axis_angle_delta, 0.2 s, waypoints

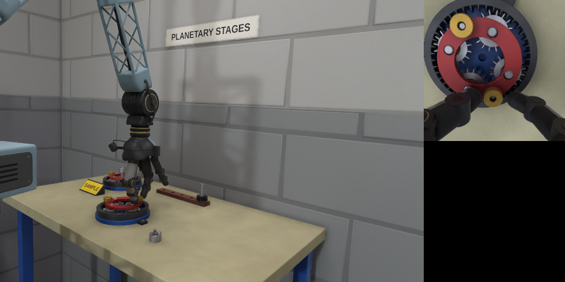R 582 -75 71, 0 -1 -100, 100 3 0, 31, tips 0 -28 176, 30 125 157, 0 26 178, -30 122 159. Base. Camera -239 -569 348, 94 31 -11, 32 -95 5

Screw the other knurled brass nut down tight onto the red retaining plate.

position: -0.1 0.0 0.0; rotation: 0.00 0.00 1.00 26.5; gripper: 3.1; thumb: 0.0 0.0 0.0; index: 0.0 0.0 0.1; middle: 0.0 0.0 0.0; ring: 0.0 0.3 -0.3
base: 0.0 0.0 0.0
